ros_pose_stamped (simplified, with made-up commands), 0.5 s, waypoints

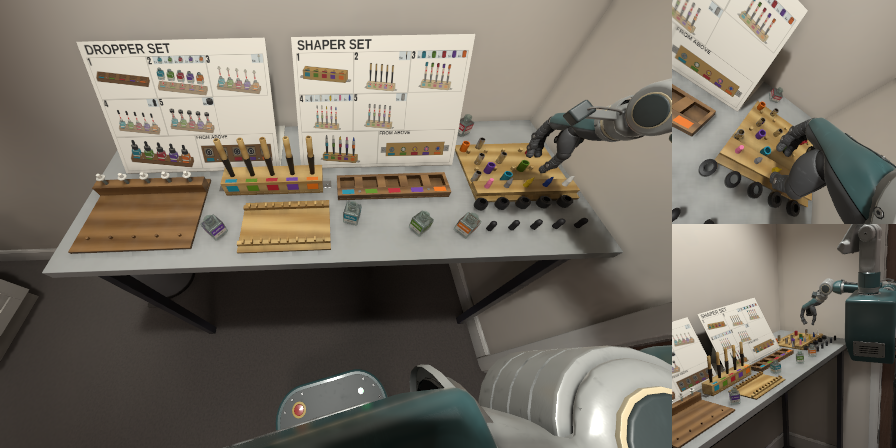R 428 -557 131, 0 0 -100, 96 -26 0, 31, tips 15 24 125, 24 70 126, 7 70 125, -10 40 66, -21 39 59. Base. Camera 120 -25 533, 54 -13 -83, -25 -97 -1
pose: {position: {x: 0.4278, y: -0.5569, z: 0.1307}, orientation: {x: 0.795, y: 0.607, z: -0.001, w: 0.002}}
gripper: {position: 0.0310}
thumb: {thumb_x: 0.0151, thumb_y: 0.0239, thumb_z: 0.1245}
index: {index_x: 0.0240, index_y: 0.0698, index_z: 0.1259}
middle: {middle_x: 0.0065, middle_y: 0.0700, middle_z: 0.1253}
ring: {ring_x: -0.0097, ring_y: 0.0401, ring_z: 0.0657}
little: {little_x: -0.0212, little_y: 0.0389, little_z: 0.0594}
base: {forward: 0.0000, left: 0.0000, turn_left: 0.000}

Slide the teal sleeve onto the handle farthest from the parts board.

pose: {position: {x: 0.4272, y: -0.5566, z: 0.1310}, orientation: {x: 0.797, y: 0.604, z: 0.002, w: 0.000}}
gripper: {position: 0.0312}
thumb: {thumb_x: 0.0152, thumb_y: 0.0237, thumb_z: 0.1245}
middle: {middle_x: 0.0058, middle_y: 0.0694, middle_z: 0.1252}
ring: {ring_x: -0.0098, ring_y: 0.0402, ring_z: 0.0656}
little: {little_x: -0.0209, little_y: 0.0389, little_z: 0.0594}
base: {forward: 0.0048, left: -0.0307, turn_left: 0.050}
